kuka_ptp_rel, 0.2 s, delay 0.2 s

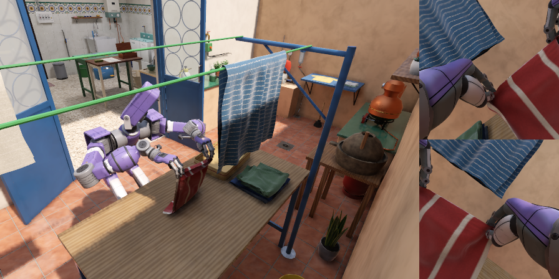R joints 130 41 -72 112 34 -68 64, 651 -70 257, 62 12 -78, 76 16 63, 0, tips 14 51 119, 23 61 126, 4 60 126, -12 52 122. L joints 117 48 -56 113 38 -65 50, 653 132 256, 61 -14 -78, -76 17 -63, 0, tips 16 -47 121, 23 -56 126, 3 -54 124, -12 -48 122. Torso joints 261. Base. Camera 1367 -690 995, -57 66 -50, 74 67 4

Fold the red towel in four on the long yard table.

R: PTP_REL {A1 -0.36, A2 -0.12, A3 -0.07, A4 -0.66, A5 -0.07, A6 1.02, A7 -0.44}
L: PTP_REL {A1 -0.23, A2 -0.24, A3 -0.15, A4 -0.25, A5 -0.71, A6 -0.12, A7 0.32}
